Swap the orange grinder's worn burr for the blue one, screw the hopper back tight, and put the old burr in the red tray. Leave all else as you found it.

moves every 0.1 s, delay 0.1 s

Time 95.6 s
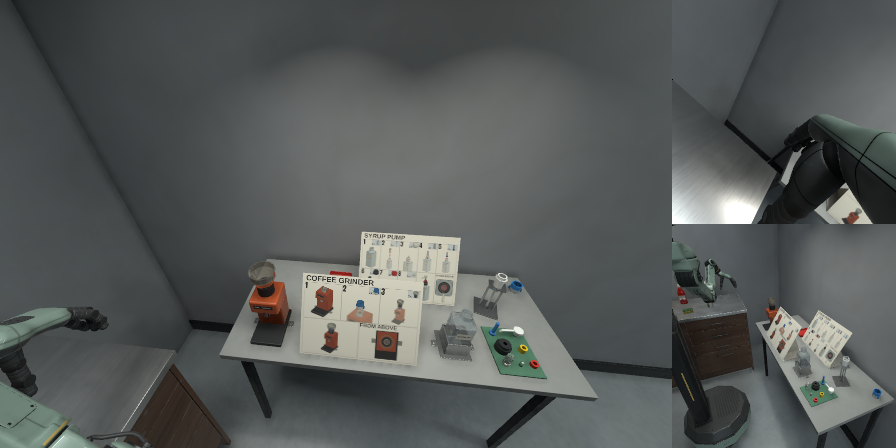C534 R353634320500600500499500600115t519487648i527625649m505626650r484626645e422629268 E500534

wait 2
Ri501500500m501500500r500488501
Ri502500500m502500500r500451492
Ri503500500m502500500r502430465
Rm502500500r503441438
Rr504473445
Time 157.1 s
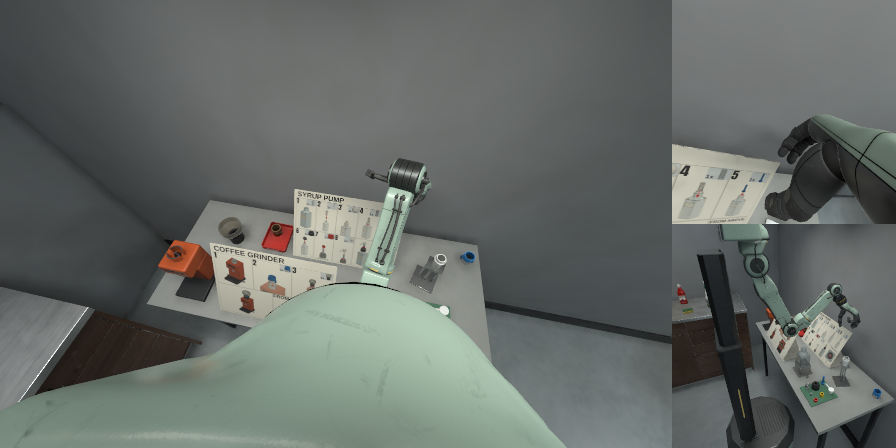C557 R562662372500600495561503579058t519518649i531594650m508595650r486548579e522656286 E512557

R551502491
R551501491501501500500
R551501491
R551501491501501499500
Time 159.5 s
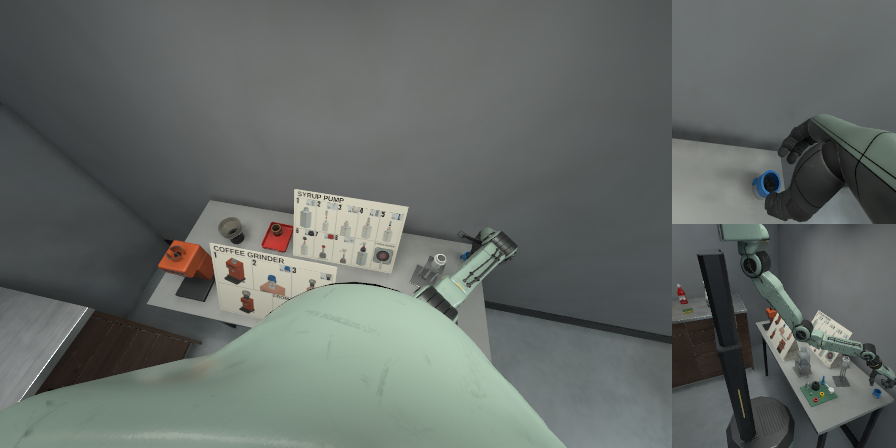C557 R637718360500600500567500574058t519518649i531594650m508595650r486548579e554645283 E512557

hold
R502506500
R505513499
R505516499
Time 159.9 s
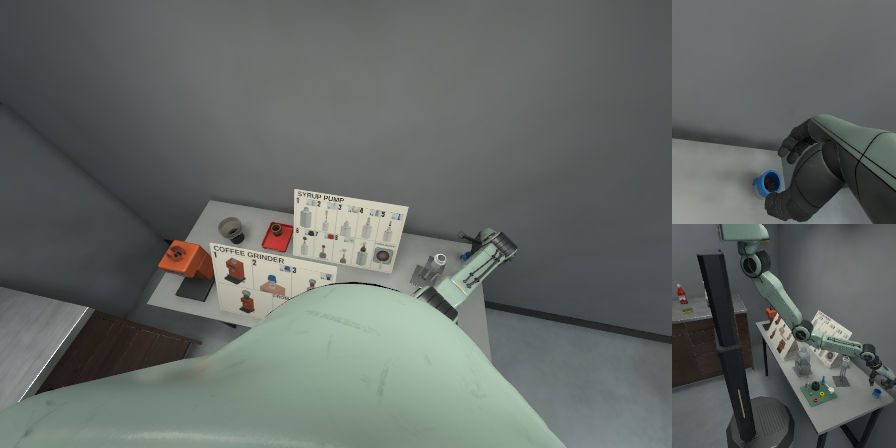C557 R638720360500600500567500574058t519518649i531594650m508595650r486548579e555644284 E512557

R503516500
R501516500
R499515499
R499512500
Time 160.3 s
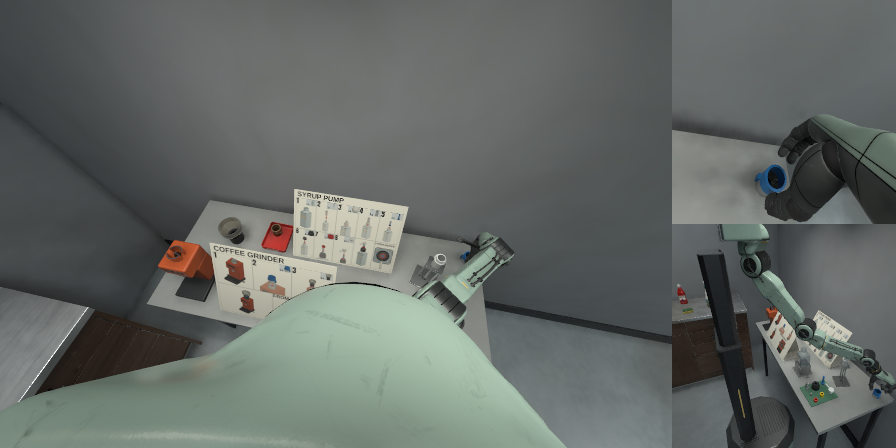C557 R639727360499600500567500574058t519518649i531594650m508595650r486548579e558641286 E512557

R500509500
R500505500
hold
hold
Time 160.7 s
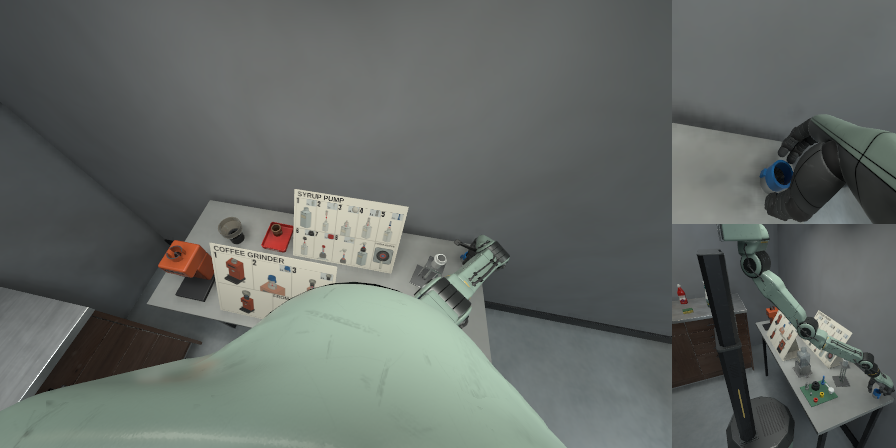C557 R639731360500600500567500574058t519518649i531594650m508595650r486548579e559640287 E512557

Rt500502500i500498500m500498500
Rt500505500i500495500m500494500
Rt500509500i500491500m500491500
Rt500511500i500490500m500489500
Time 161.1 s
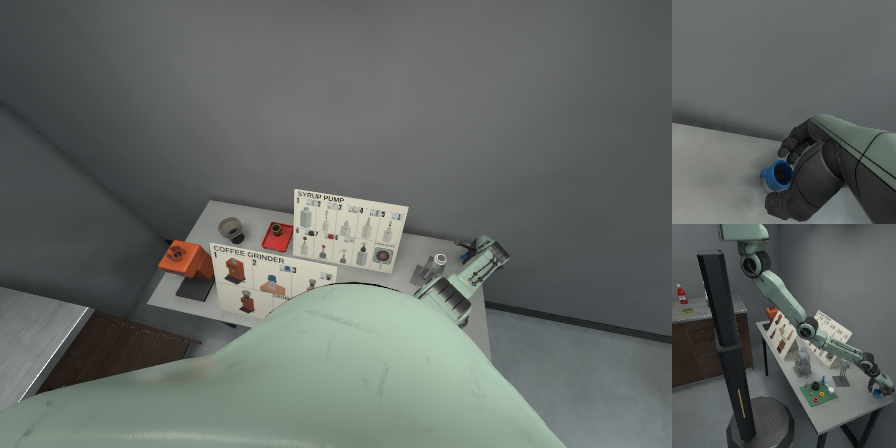C557 R639731360500600500567500574051t519521649i531591650m508591650r486548579e559640287 E512557

Rt500511500i500489500m500489500
Rt500510500i500489500m500489500
Rt500500499i500498500m500498499
Rt501513496i499495498m499494496r500500499
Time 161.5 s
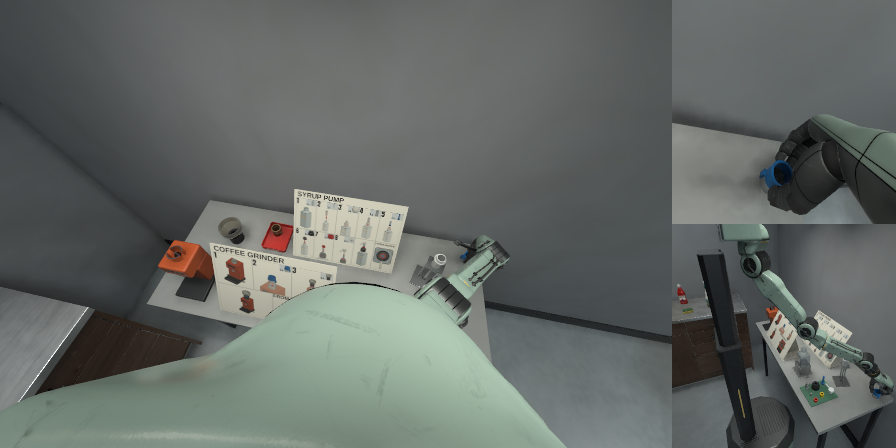C557 R639730360500600500567500574035t519527650i531581651m509581651r486548579e559640287 E512557

Rt503527492i498490496m499489494r500500496
R500500500t504536488i498485495m499484493
Rt504534489r500500496
Ri498484495m499483494r500500497
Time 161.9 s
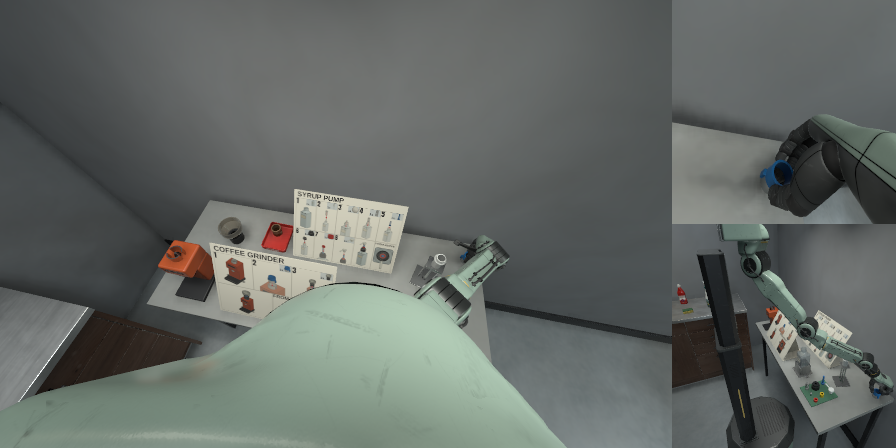C557 R639731360500600500567500574033t520530648i531581650m508581649r486548576e559640286 E512557

Rt503533489r500500497
Rr500501497
Rm500484494r500501497
R500498500
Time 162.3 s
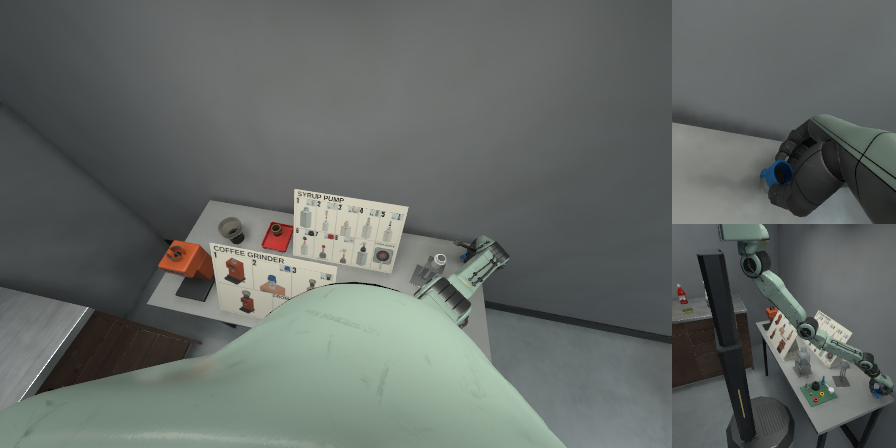C557 R639731360500600500567500574032t519529648i531581650m507581650r486549572e559640286 E512557

R500490500r500501497
R500480500
R498469500500499500500
R497461500r500502499
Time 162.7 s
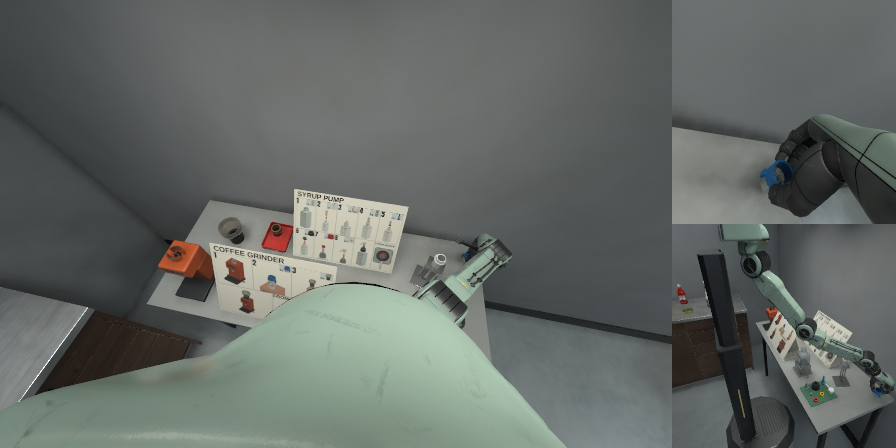C557 R639724360500600500567500575032t519529648i531581650m508581650r486550569e555643284 E512557

R494457501500499500500
R491454502500498500500
R485453502
R480452502499498501500
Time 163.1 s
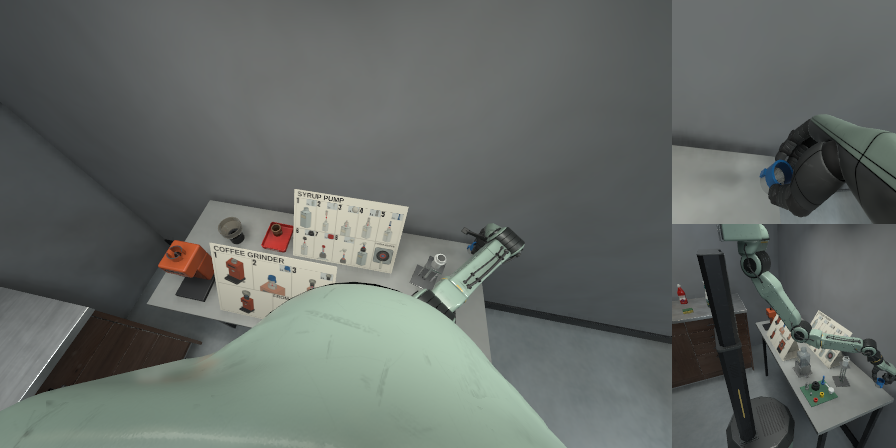C557 R636705360501600501565499576032t519530648i531581650m508581650r486552568e550648281 E512557

R475454502499498501500
R471457503499498501500
R465462503499498501500
R461466501499498501500
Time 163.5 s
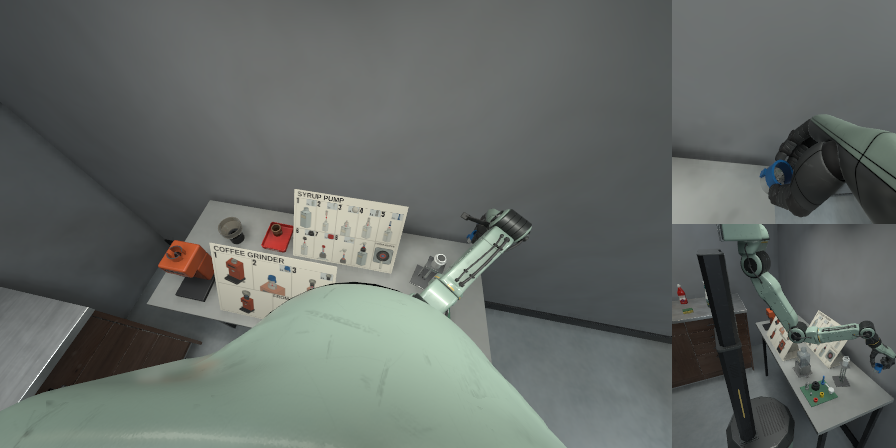C557 R624685361501600500563499578032t519529648i531581650m508581650r486552568e544651280 E512557

R457470501500498501500
R455474500500497502500
R453478500
R451482500499498501500
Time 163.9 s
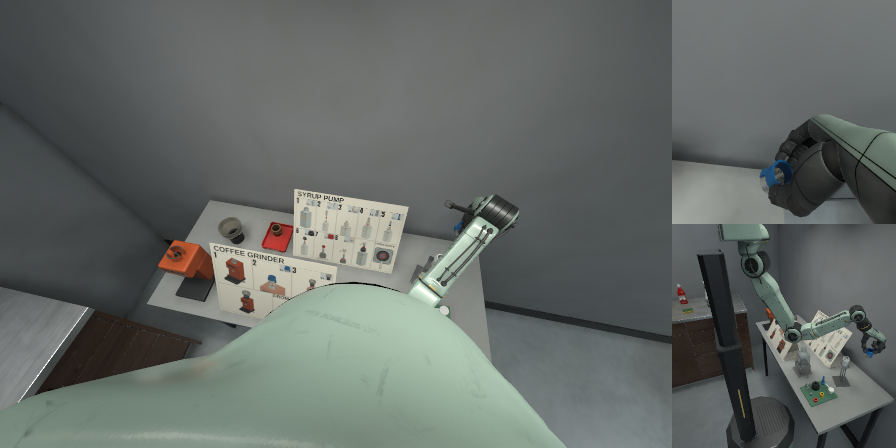C557 R605672361501600501561499580032t519529648i531581650m508581650r486552568e536655279 E512557

R449486500500497501500
R448488500500497501500
R448490500500497501500
R448493500
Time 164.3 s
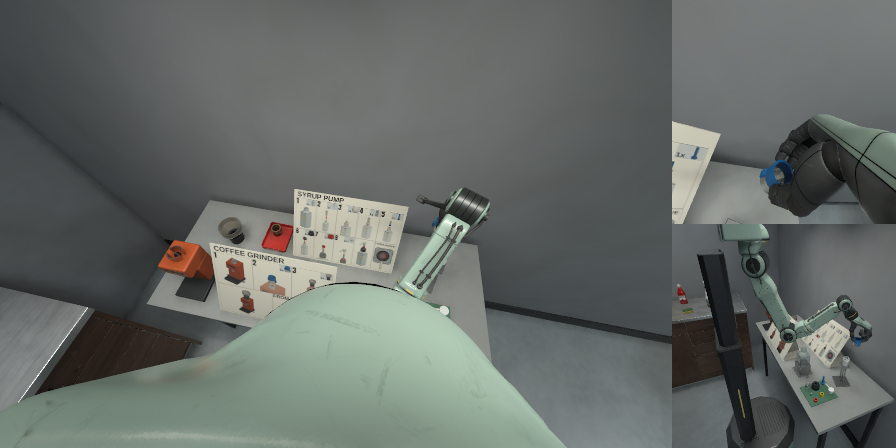C557 R582666361501600501558499581032t519529648i531581650m508581650r486552568e526659276 E512557

R448495500500498502500
R447496500500497501500
R447497499500497501500
R447497499500497501500
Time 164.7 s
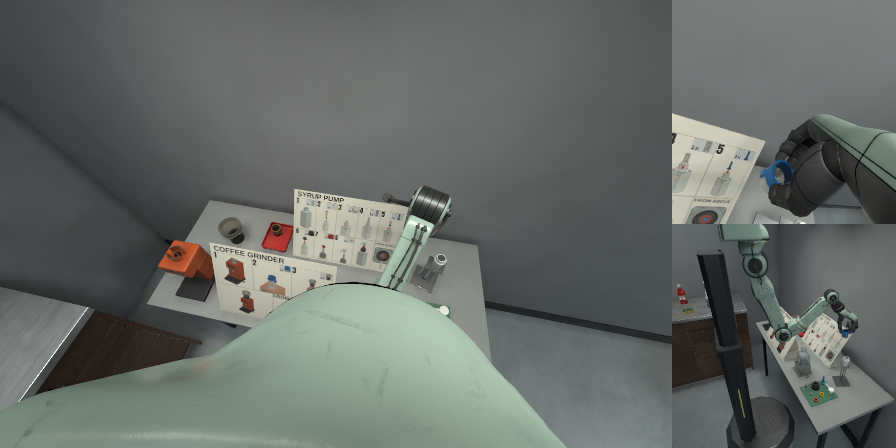C557 R559663360501600502555498583032t519529648i531581650m508581650r486552568e516662271 E512557

R447496499501497501500
R447496499501497501500
R448497498500497501500
R448497499500497501500
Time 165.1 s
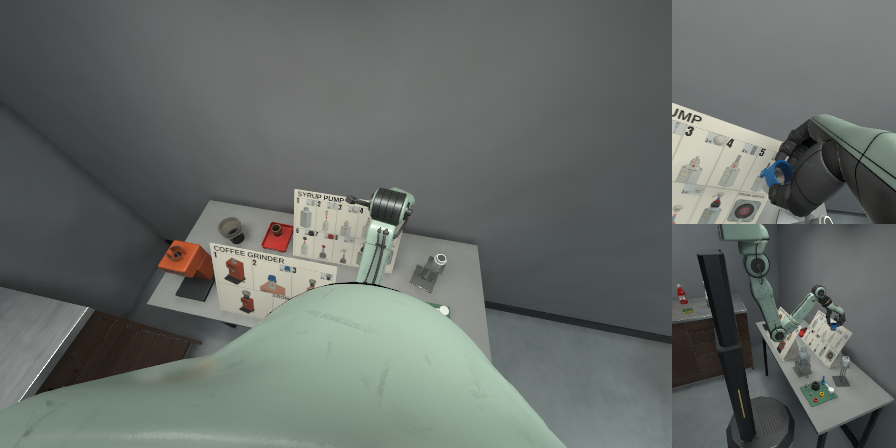C557 R536662359500600504552497585032t519529648i531581650m508581650r486552568e509664267 E512557

R447497499501497501500
R447497498
R448497497501498501500
R448497497501497501500
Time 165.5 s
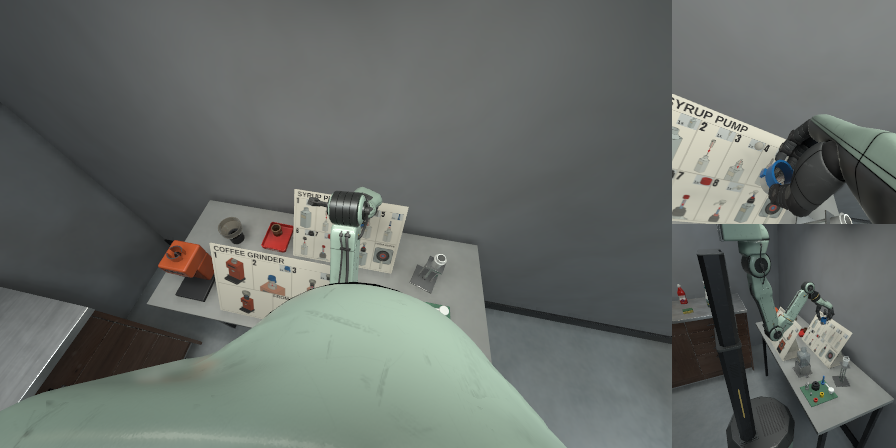C557 R513660358500600505549495587032t519529648i531581650m508581650r486552568e503664265 E512557

R448497498501497501500
R448497498500497501500
R448497497500497501500
R448496497501498501500
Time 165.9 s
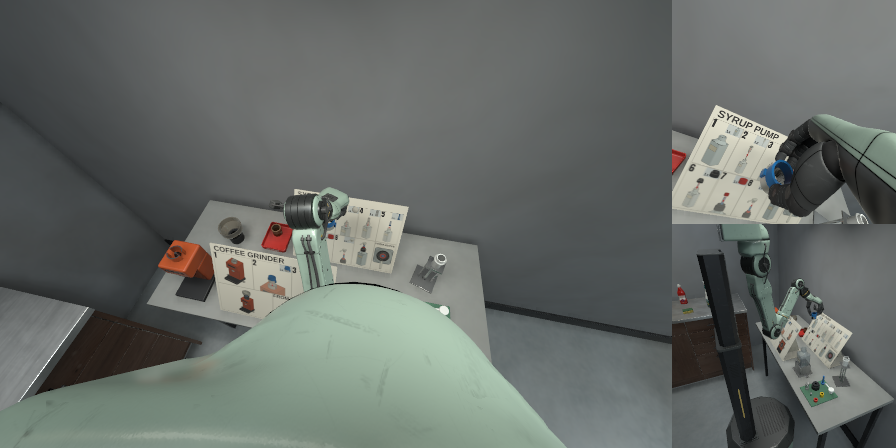C557 R489659357500600507546494589032t519529648i531581650m508581650r486552568e497664266 E512557

R448497496501498501500
R448497496501497500500
R448496496
R448497496500498501500
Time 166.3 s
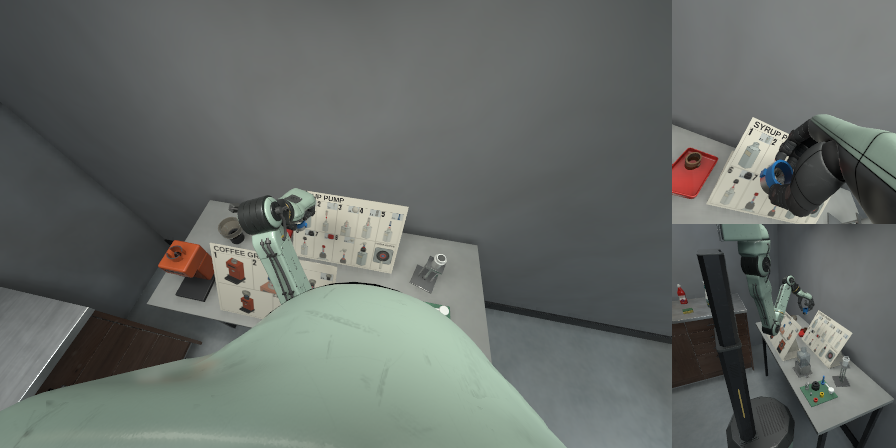C557 R466658355500600509543492590032t519529648i531581650m508581650r486552568e489662269 E512557

R448497496501498501500
R449496495501498500500
R449496494501498500500
R448496495501498501500
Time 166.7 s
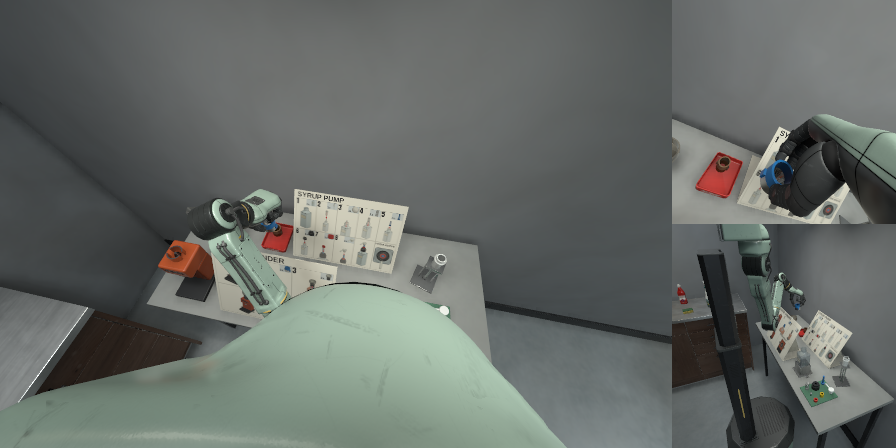C557 R443656353500599510541491591032t519529648i531581650m508581650r486552568e477659272 E512557

R448497495
R449497494500498500500
R449497493
R449498493501499501500
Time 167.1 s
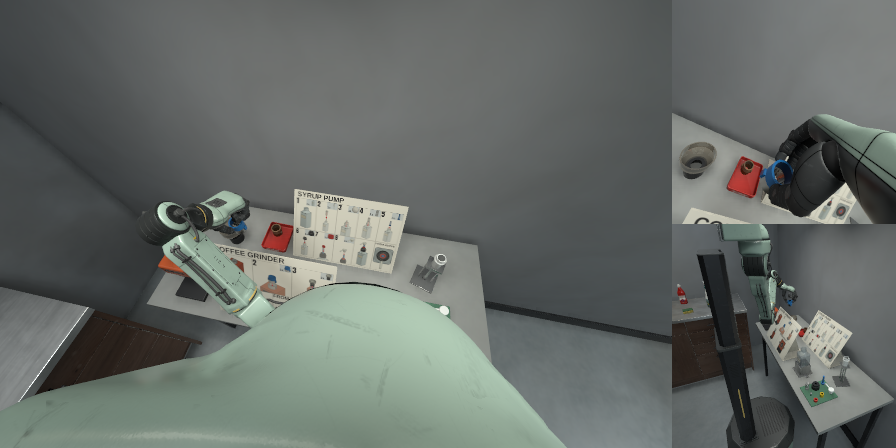C557 R420655350501599511538490592032t519529648i531581650m508581650r486552568e464653274 E512557

R449500493501499501500
R449501493500499500500
R449502492
R449504490500500500500
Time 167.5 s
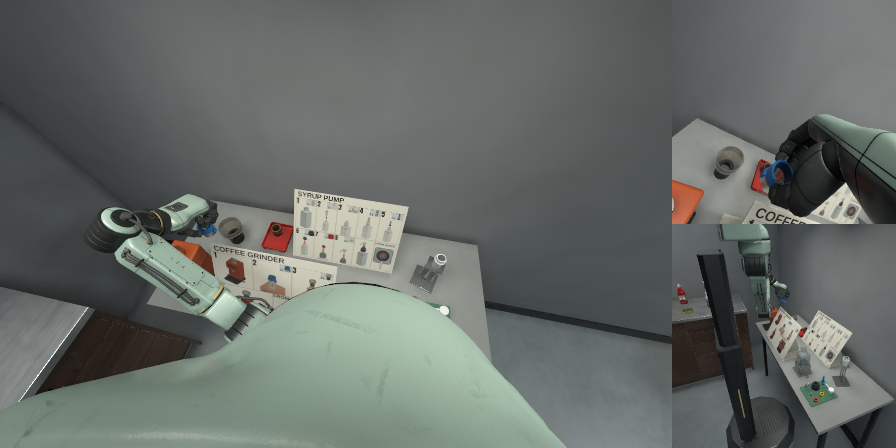C557 R397655347501599511538489592032t519529648i531581650m508581650r486552568e451646275 E512557

R450508489
R451512490499501500500
R456518492
R464525494
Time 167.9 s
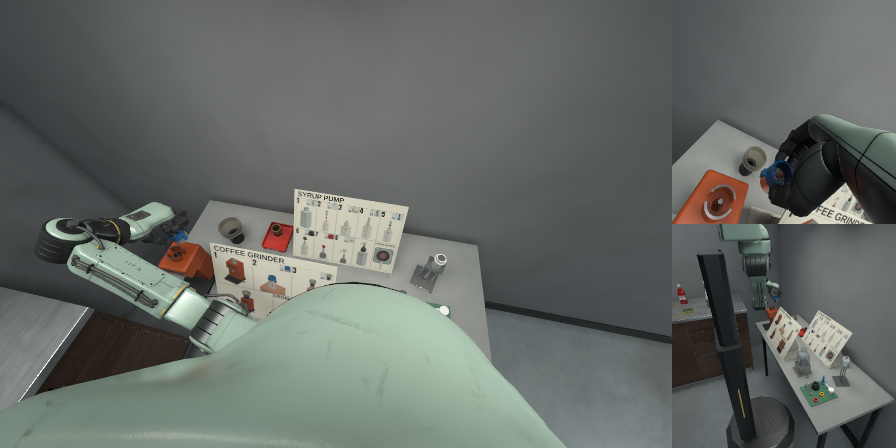C557 R375660343503599511539489591032t519529648i531581650m508581650r486552568e437635274 E512557

R476529496500499501500t502533489i497483495
R487528498
R495522500
R500512501
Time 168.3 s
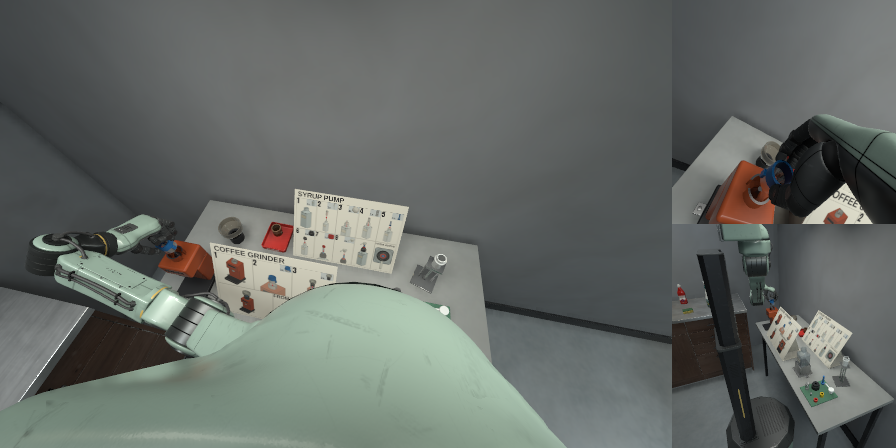C557 R365672341503599511538489592032t519529648i530581650m508581650r486552568e434633273 E512557

R501505500
hold
hold
hold
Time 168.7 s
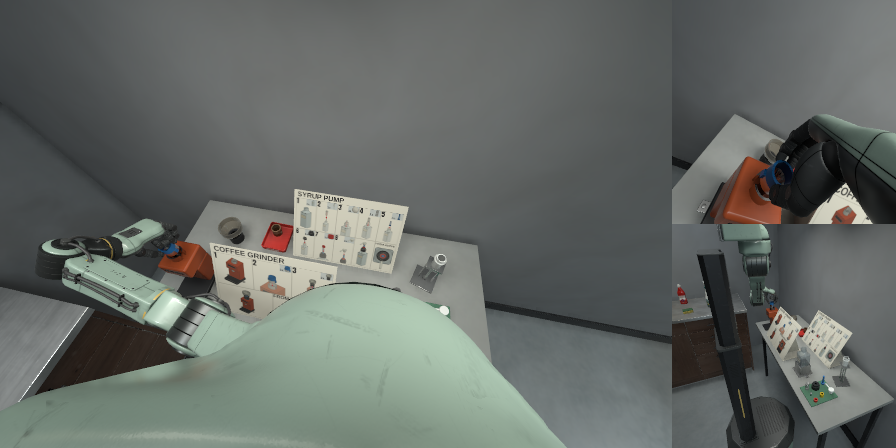C557 R365674341502599511538489592032t518529648i530581650m508581650r486552568e435633273 E512557

R501502501500499500500
R501504501
R500505500
R500504500
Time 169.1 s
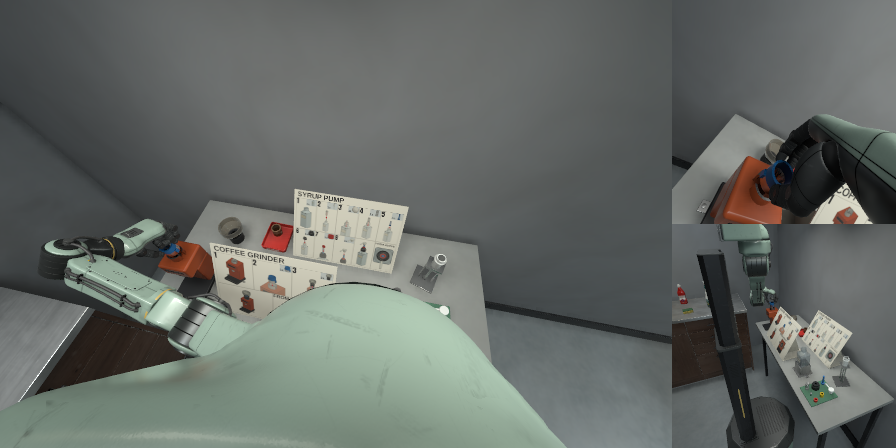C557 R365676341502599511537489592032t518529648i530581650m508581650r486552568e435634273 E512557

R500503500
R500503500
R500502499
R500501498
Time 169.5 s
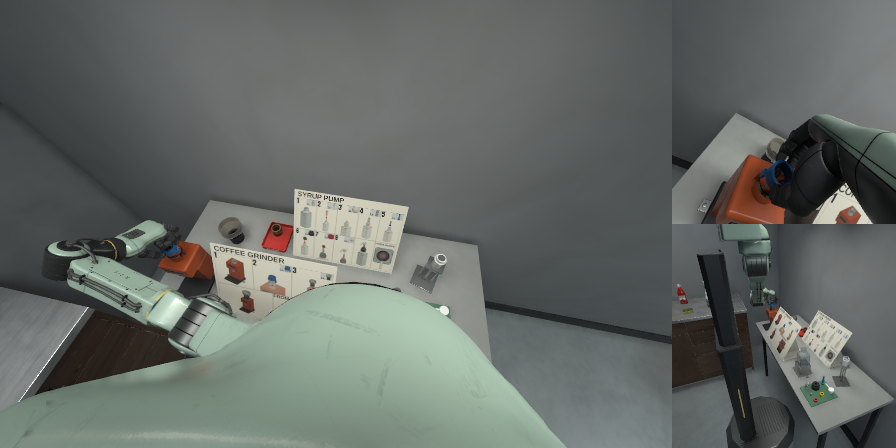C557 R365677341502599511537489592032t518529648i530581650m508581650r486552568e435634273 E512557

R500501497
R500501498498500501500
R500500501496500501500
R501500502494500501500
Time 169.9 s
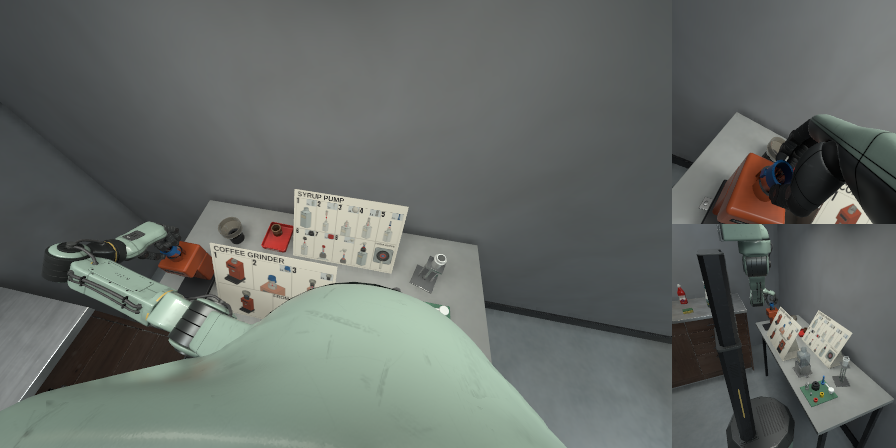C557 R365678341501600509538491592032t518530648i530581650m508581650r486552568e435634274 E512557

R501501503494500501500
R501501504495500501500
R501502503496500501500
R500503501
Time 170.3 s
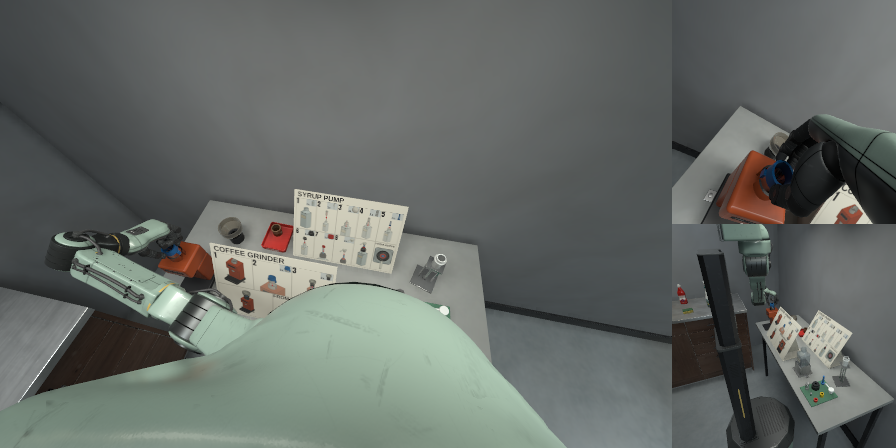C557 R365678342500600501538499593032t518529648i530581650m508581650r486552568e435632277 E512557

R500504500
R500505500
R500505500
R500505500
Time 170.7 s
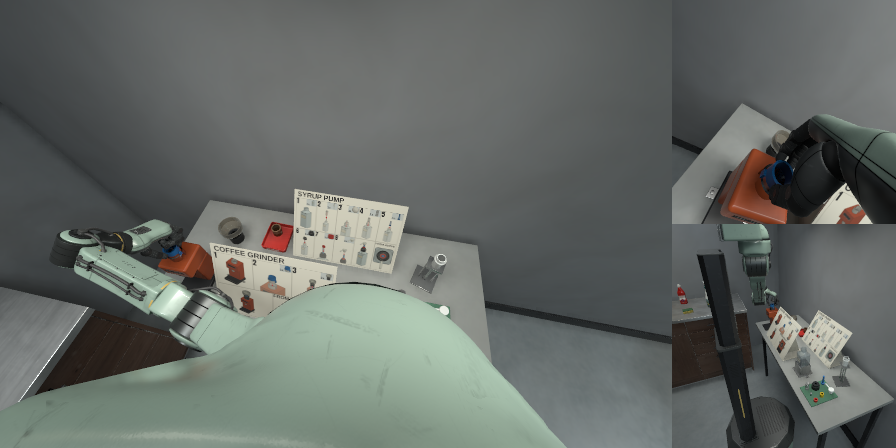C557 R365681342500600500538500593032t518529648i530581650m508581650r486552568e435633277 E512557

R501505500
R501504500
R500503500
R500503500
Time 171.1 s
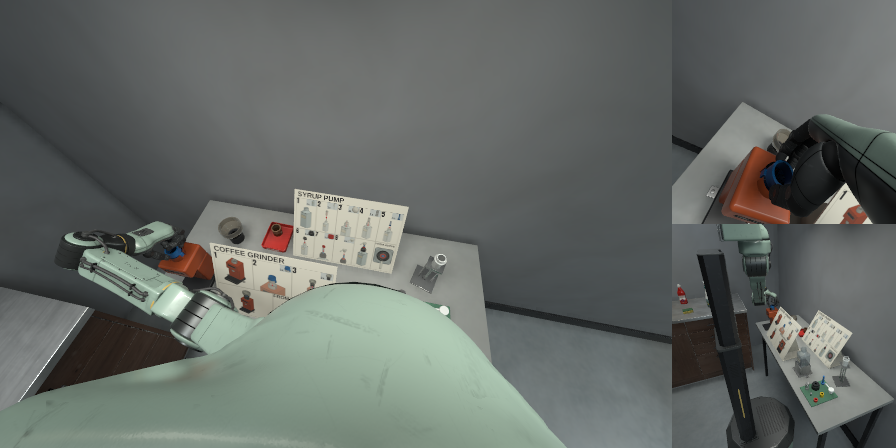C557 R365683342500600500538500593032t518529648i530581650m508581650r486552568e436633276 E512557

hold
hold
R500502500500499500500t502522494i499489497m500490497
R500501500500498500500t500505499i500497499m500497499
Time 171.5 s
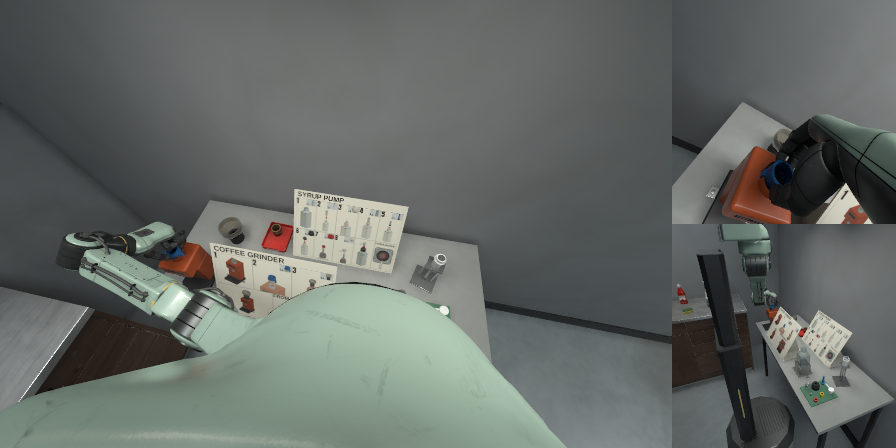C557 R365683342500600500537500593032t518529648i530581650m508581650r486552568e436633277 E512557

Rt500499500i500501500m500501500
R500501500
R500500500i500501500m500501500
Rt500501500i500501500m500502500
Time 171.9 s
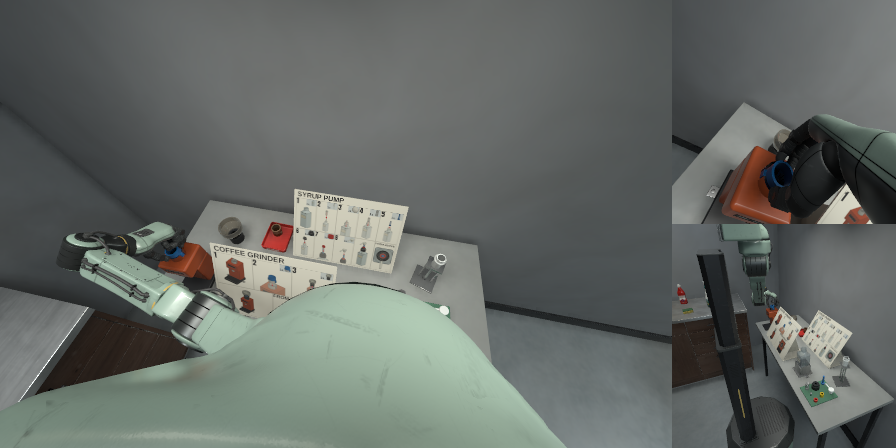C557 R365683342500600500536500593037t518526648i531582650m508582649r486552568e436633276 E512557

R500497500t500498500i500504500m500504500
R500494500500499500500t501494500i500509500m500509500r500498504
R500488500500494500500t501490500i500511500m500511500r500499506
R501484500500488500500t501490500i500511500m500511500r500499506
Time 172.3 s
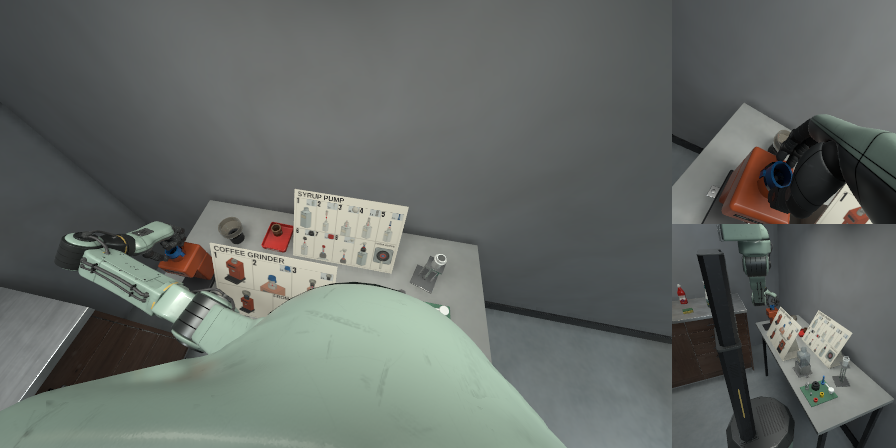C557 R365681342500600500534500594047t519523648i531589650m508589649r486551570e437634276 E512557

R503482502500487500500t500490500i500510500m500510500r500499506
R504483505500488500500t500490500i500510500m500510500r500498505
R506489510500488500500t500490500i500511500m500510500r500498505
R509493515500487500500t500489500i500511500m500511500
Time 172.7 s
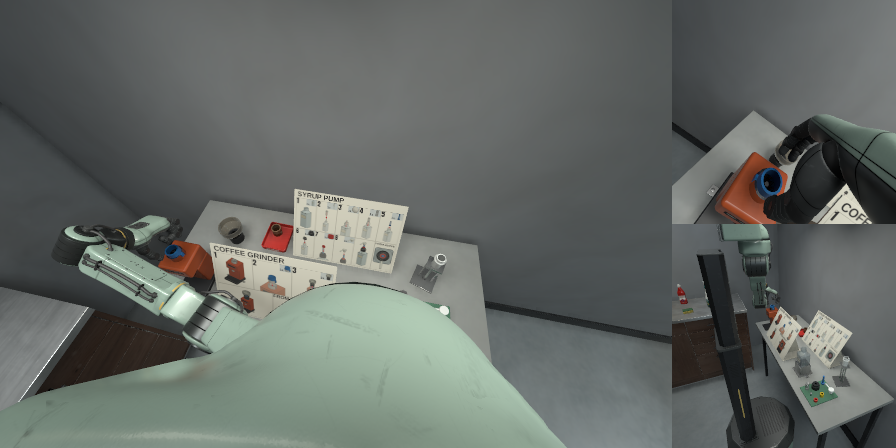C557 R366674343500600500515500599073t519510649i531602650m508602650r486549578e441638277 E512557

R512497519500486500500t500489500i500511500m500511500
R514501522500484500500t500489500i500510500m500511500
R514504523500483500500t500490500i500507500m500510500
R514507523500483501500i500506500
